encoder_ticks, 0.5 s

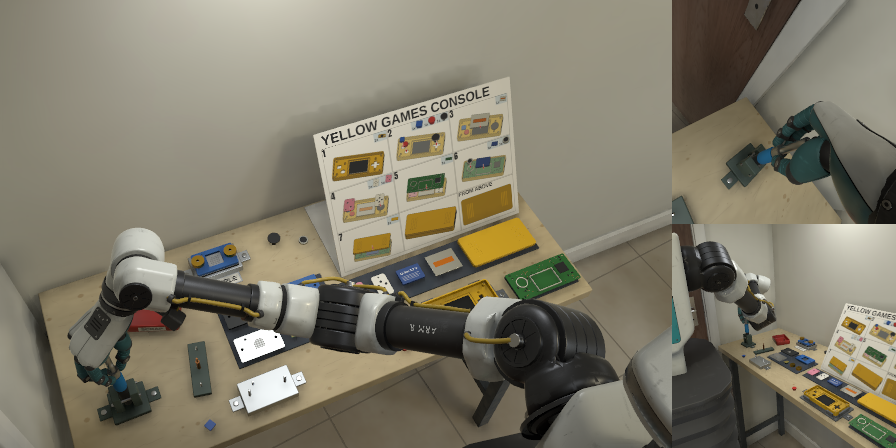R joints 37 35 73 54 -84 -40, 562 -430 937, 0 0 -100, 84 55 0, 9, tips 15 35 124, 24 59 126, 6 58 125, -10 40 60, -21 39 55. Torso joints 381. Base. Camera 361 111 1993, -16 -57 -80, -97 22 4
2472,2447,2879,2667,1094,1590,9,15,35,124,24,59,126,6,58,125,-10,40,60,-21,39,55,381,0,0,2048

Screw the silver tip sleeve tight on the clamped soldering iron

2377,2321,3035,2153,1131,2291,0,17,48,120,22,50,123,6,51,122,-10,41,57,-21,41,52,381,0,0,2048
